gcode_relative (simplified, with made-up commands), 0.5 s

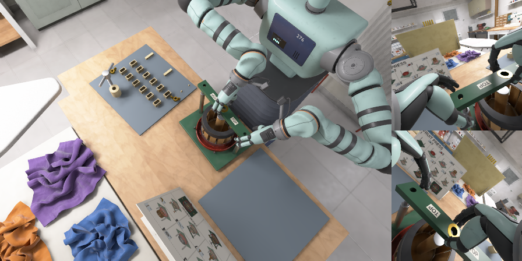R 448 39 224, 3 6 -100, 100 -7 3, 29, tips 12 17 104, 18 59 105, 4 59 105. L 454 161 222, -3 -47 -88, -100 6 0, 66, tips 12 0 104, 20 -79 105, 5 -78 105. Base. Camera 800 266 952, -28 -28 -92, -77 64 4

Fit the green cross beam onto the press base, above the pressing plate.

T1 G91 G1 X0.0 Y0.0 Z0.0 A0.0 B0.0 C0.0 S13.3
T2 G91 G1 X0.0 Y0.0 Z0.0 A0.0 B0.0 C0.0 S27.6
T2 M100 (thumb) 1.1 -23.4 -2.9
T2 M100 (index) -1.0 14.5 -0.9
T2 M100 (middle) 0.0 14.3 -1.9
